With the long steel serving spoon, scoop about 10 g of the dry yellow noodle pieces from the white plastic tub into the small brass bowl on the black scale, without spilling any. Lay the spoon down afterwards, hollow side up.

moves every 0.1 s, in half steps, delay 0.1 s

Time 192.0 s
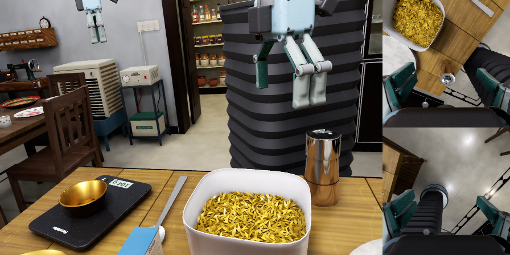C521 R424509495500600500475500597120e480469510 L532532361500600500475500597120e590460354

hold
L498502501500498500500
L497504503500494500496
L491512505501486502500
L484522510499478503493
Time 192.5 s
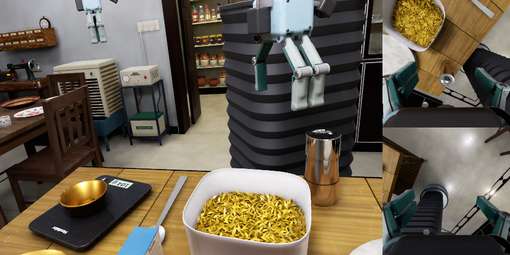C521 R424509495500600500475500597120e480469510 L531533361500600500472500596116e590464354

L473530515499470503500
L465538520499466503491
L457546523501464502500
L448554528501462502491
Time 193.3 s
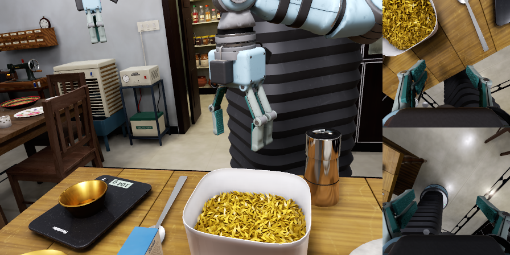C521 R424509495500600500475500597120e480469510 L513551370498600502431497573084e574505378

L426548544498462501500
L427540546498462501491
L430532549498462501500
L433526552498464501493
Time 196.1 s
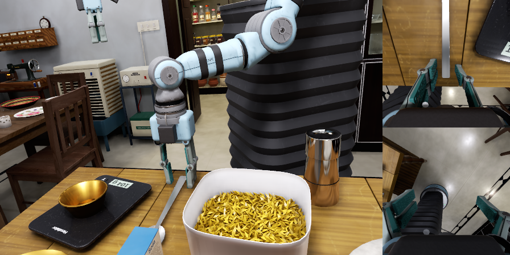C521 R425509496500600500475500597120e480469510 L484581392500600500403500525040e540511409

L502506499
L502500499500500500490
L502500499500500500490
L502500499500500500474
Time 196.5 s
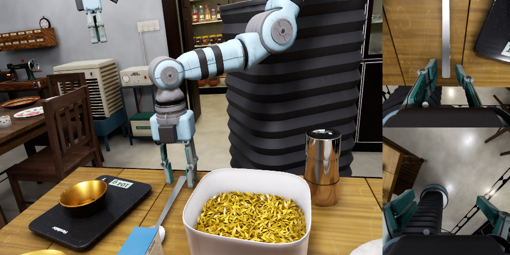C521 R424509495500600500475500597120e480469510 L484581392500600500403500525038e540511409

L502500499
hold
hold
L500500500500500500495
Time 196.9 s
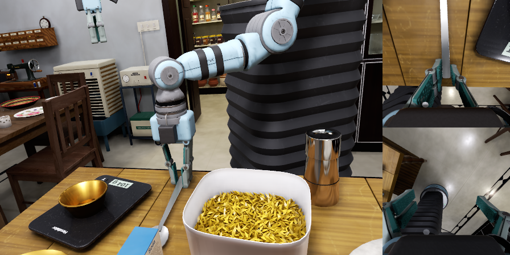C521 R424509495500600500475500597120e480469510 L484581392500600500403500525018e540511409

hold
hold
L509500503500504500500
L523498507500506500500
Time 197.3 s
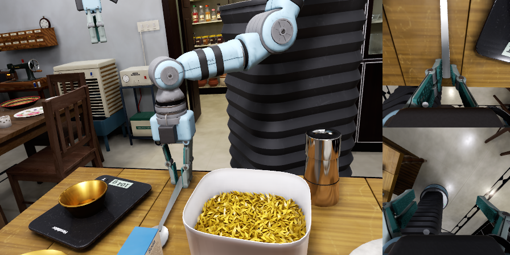C521 R424509495500600500475500597120e480469510 L484581392500600500403500525018e540511409

L547498514500510500500
L566498520500516500500
R503498501 L582500525500520500500
L591500526499522498500
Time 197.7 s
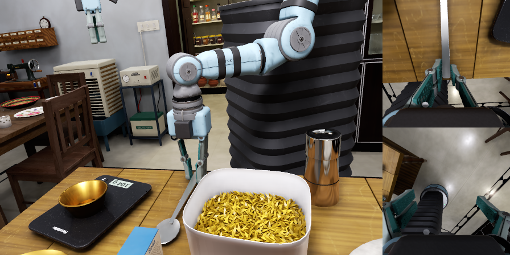C521 R424509495500600500475500597120e480469510 L494580395499600500406499534018e550516411

L597500526501524497500
L596502523501524497500
L597502520501524497500
L599502518501524497500
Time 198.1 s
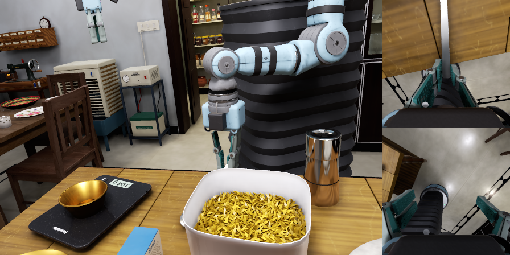C521 R424509495500600500475500597120e480469510 L514580400499600500413499549018e570521415

L599502513501526497500
L601502511499526498500
L589502508499524498500
L578504506501520497500
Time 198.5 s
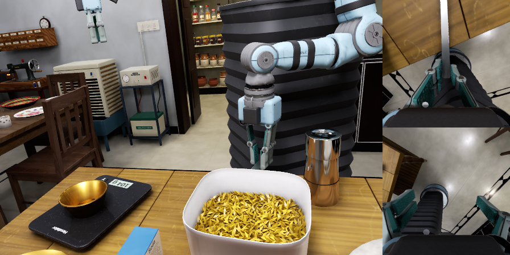C521 R424509495500600500475500597120e480469510 L534580403499600500423499564018e591519415

L558504504501514497500
L539502502499510498500
L519500500
hold
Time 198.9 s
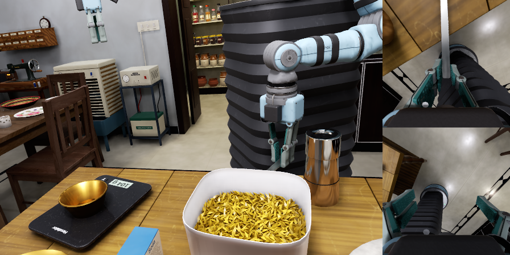C521 R424509495500600500475500597120e480469510 L544581403500600500430500571018e603515414

hold
hold
L495502497
L491504492500500500520
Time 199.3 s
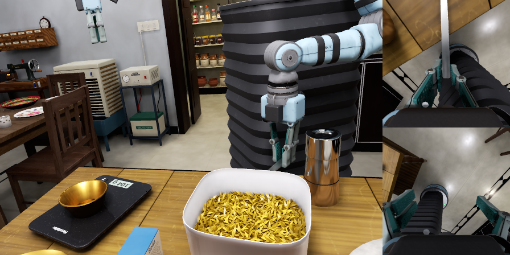C521 R424509495500600500475500597120e480469510 L544581403500600500430500571018e603515413

hold
hold
hold
hold
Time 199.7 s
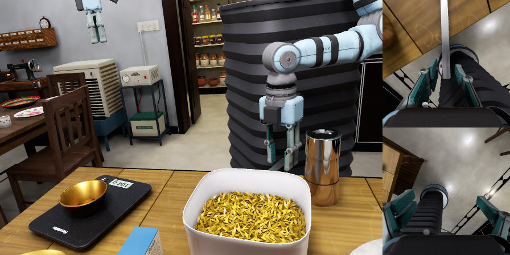C521 R424509495500600500475500597120e480469510 L543581402500600500430500571038e602515413

L500500500497500503500
L500502500494500506500
L500508500487500513500
L500510500481500519500
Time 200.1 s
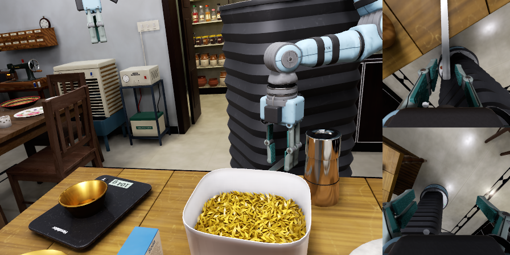C521 R424509495500600500475500597120e480469510 L543582402497600497430500571038e603515414

L502512499477500525500
L502512499473500528500
L502514499472500528500
L499512498472500528500
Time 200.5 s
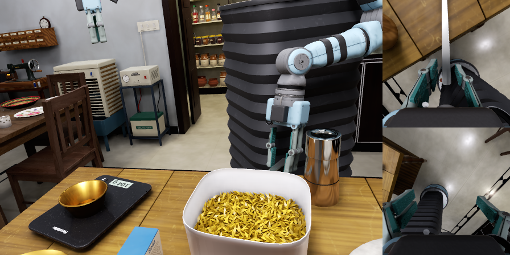C521 R424509495500600500475500597120e480469510 L543584402480596481430500571038e610513424

L499512498473500528500
L500510500477500525500
L501506502483500518500
L501504502489500510500
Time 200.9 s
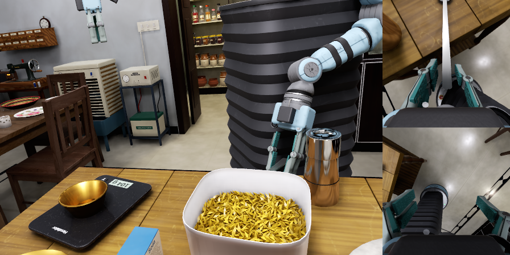C521 R424509495500600500475500597120e480469510 L543587401464586465430500571038e615509434

hold
hold
hold
L500500500501500502462
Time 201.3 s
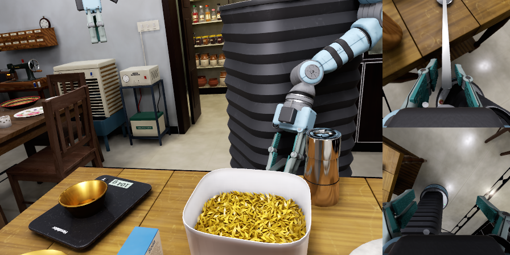C521 R424509495500600500475500597120e480469510 L543587402461584462430500571038e615508437

hold
hold
hold
hold
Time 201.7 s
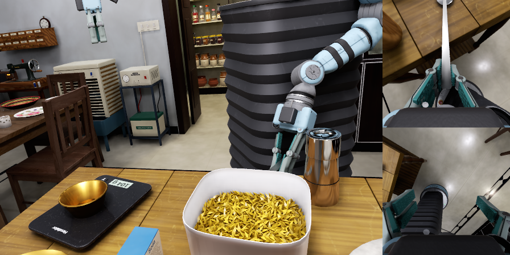C521 R424509495500600500475500597120e480469510 L543587402461584462430499571016e616508437

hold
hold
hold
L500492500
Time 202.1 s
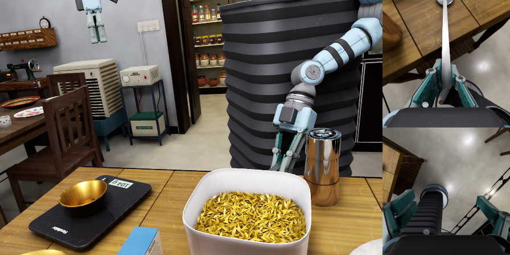C521 R424509495500600500475500597120e480469510 L543587402461584462430499571016e616508437

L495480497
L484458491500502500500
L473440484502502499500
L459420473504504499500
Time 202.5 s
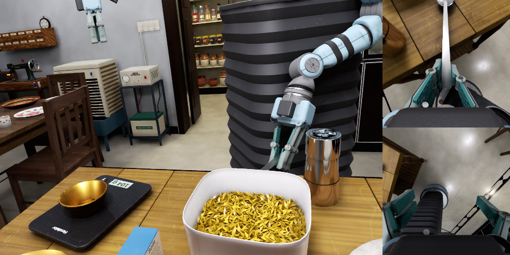C521 R424509495500600500475500597120e480469510 L541581400461584463430499572017e616508436

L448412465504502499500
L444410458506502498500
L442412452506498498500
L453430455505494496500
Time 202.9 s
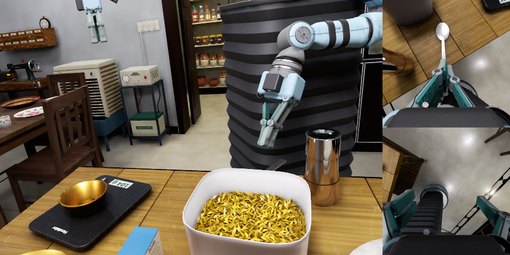C521 R424509496500600500475500597120e480469510 L531563393462586467432497573000e614511424

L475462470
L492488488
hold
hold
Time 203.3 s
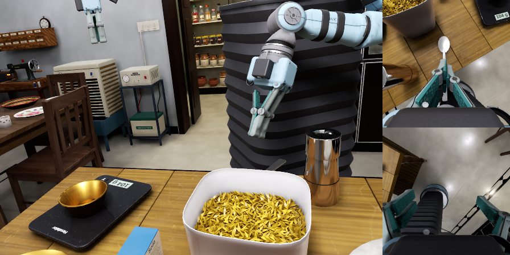C521 R424509495500600500475500597120e480469510 L526557388464588468430497571000e607513412

L507506508498500501540
L515516514498500501540
L527530525496500501540
L537540536495498504527
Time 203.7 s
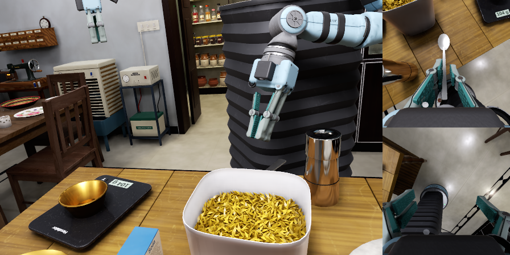C521 R424509495500600500475500597120e480469510 L528559390463587467430498571025e608513415

L547550545495498504500
L553556550494498502500
L549556547494498502500
L544550542496498501500
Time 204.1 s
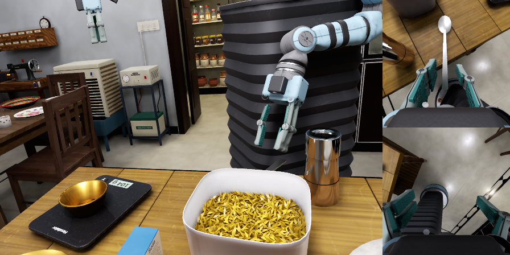C521 R424509495500600500475500597120e480469510 L538570399462585463429499570042e616509433

L533536529498500501500
L521524518498500501500
L511512509
hold
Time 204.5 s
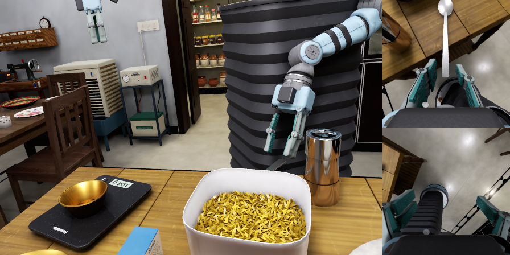C521 R424509495500600500475500597120e480469510 L544576405462583460428500570042e618504443

hold
hold
L497508499500500500497
L496518495500502500500
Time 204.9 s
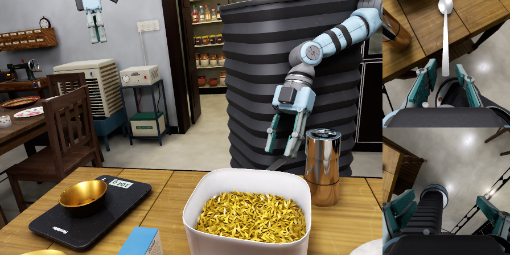C521 R424509495500600500475500597120e480469510 L544577405462583460428500570042e619504444

L492530490
L492538488502502499500
L490538489500502500500
L492532490500502500500
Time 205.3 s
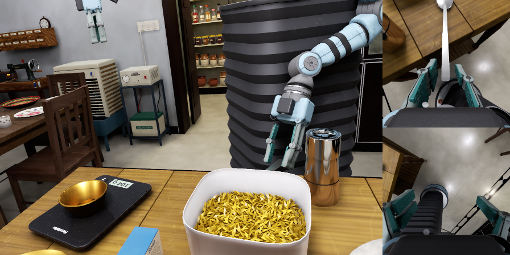C521 R424509495500600500475500597120e480469510 L542583403461584461429500571039e616507440

L494520494
L497510497
hold
L500502500
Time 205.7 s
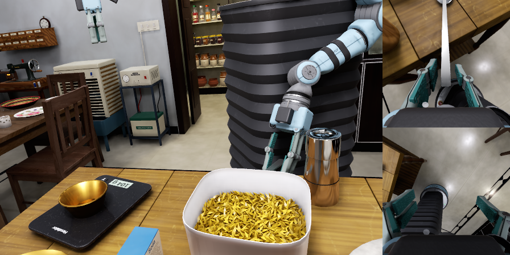C521 R424509495500600500475500597120e480469510 L541587402461583461430500571039e614509438

L500500500500500500461
L500500500
hold
hold
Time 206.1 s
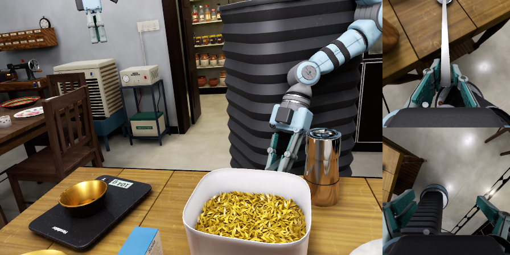C521 R424509495500600500475500597120e480469510 L541587402461583461430500571017e614509437

hold
hold
hold
hold
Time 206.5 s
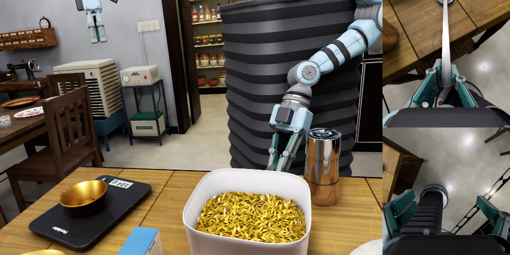C521 R424509495500600500475500597120e480469510 L541587402461583461430500571016e614509438

L500492500
L497482497502500499500
L486462490502502499500
L475442481504502499500
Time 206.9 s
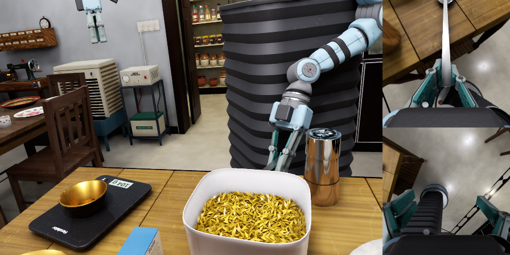C521 R424509495500600500475500597120e480469510 L541585401461584462430500571016e614509437

L461422471504502499500
L452410463506502498500
L447408456506500498500
L446412451506498498500
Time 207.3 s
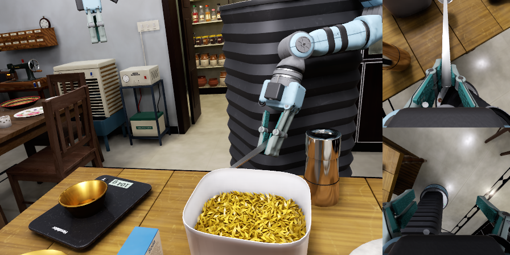C521 R424509495500600500475500597120e480469510 L533569396463587467431498572016e613511429

L451414442505494496500
L458418438506490494500
L475426439511484490500
L491436442515478487500
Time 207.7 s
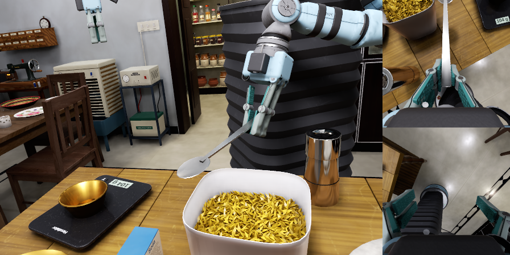C521 R424509495500600500475500597120e480469510 L524552384468590470427497568016e603513405

L506448448518478484500
L513458456521478480500
L516468465522480478500
L516474473525482479500
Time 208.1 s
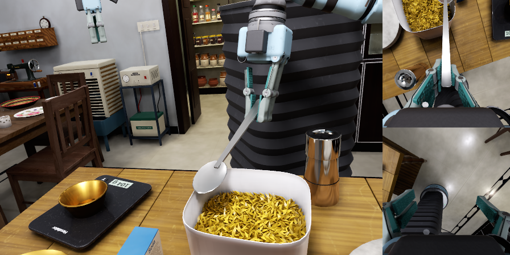C521 R424509495500600500475500597120e480469510 L525542375484597480417498556016e593502378

L519482481526484483500
L520488485525484485500
L520494489520488489500
L516498492513492494500
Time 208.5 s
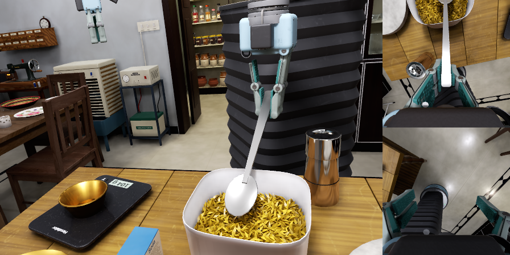C521 R424509495500600500475500597120e480469510 L529539371498600497411500546016e589489365

hold
L504500499502498499500
hold
hold
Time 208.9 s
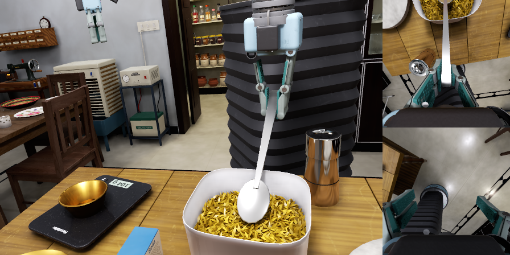C521 R424509495500600500475500597120e480469510 L531539371500600502410499544016e590483362

L500498500
L500498500498500501500
hold
hold
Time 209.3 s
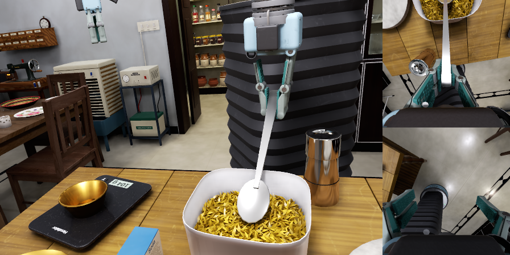C521 R424509495500600500475500597120e480469510 L531539371500600501410500544016e590483362

hold
L494502496502498499500
L491508491504496499500
L482514483508494497500
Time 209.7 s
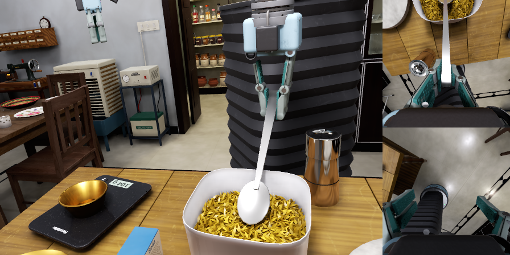C521 R424509495500600500475500597120e480469510 L530539370501600503410499543016e590484362

L478518478508492497500
L477524476504492499500
L482528477498494501500
L485532480494496502500
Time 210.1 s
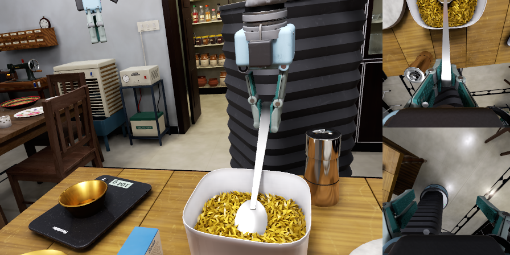C521 R424509495500600500475500597120e480469510 L526544365502600507408499539016e585490365

L487532481491498505500
L490532482489498506500
L492530484487498506500
L495522491481498506500
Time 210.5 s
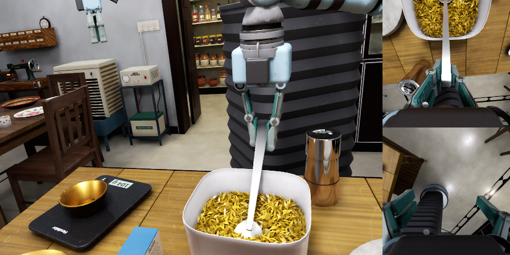C521 R424509496500600500475500597120e480469510 L524550362499600501407499537016e583496369

L498516501477500508500
L503514508476500510500
L504514511476500510500
L504514513476500510500
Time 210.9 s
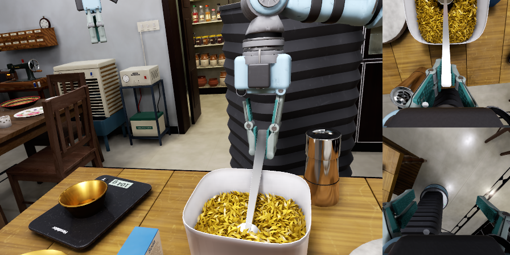C521 R424509495500600500475500597120e480469510 L523553361492598483407499536016e587500374

L503514516472500511500
L502516518470500512500
L503516520468498513500
L504512520468498513500
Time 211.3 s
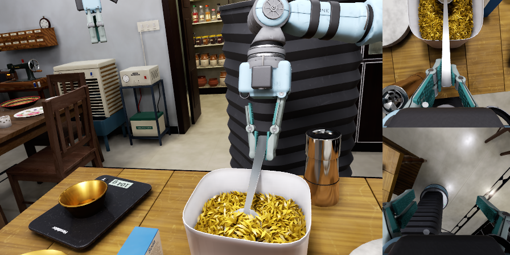C521 R424509495500600500475500597120e480469510 L524556364484592463407499536016e592508385

L505506521470498510500
L506494523475496508500
L506486525485496505500
L505484521492498503500
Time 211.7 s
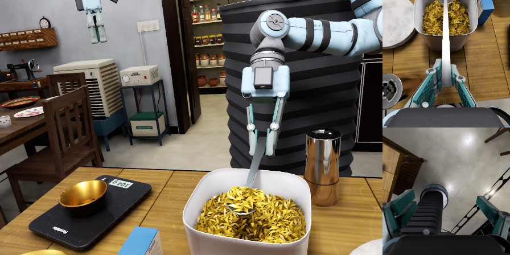C521 R424509495500600500475500597120e480469510 L525557369480582446406499534016e596516404

L506488517496500501500
L508492523
L509496527
L497500492
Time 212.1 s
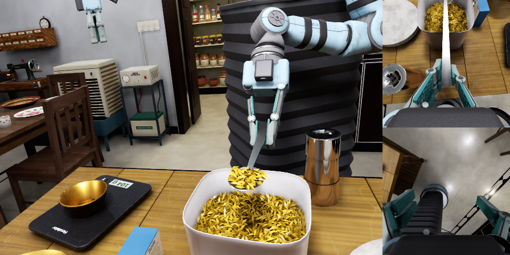C521 R424509495500600500475500597120e480469510 L526554373479580444406499534016e597517412

L484500459
L480498485
L492498532
L517498520
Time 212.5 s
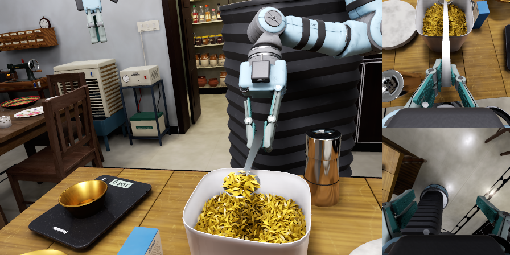C521 R424509495500600500475500597120e480469510 L524554371479581445406499534016e595517409

L535498480
L520498477
L491500497
L483500506
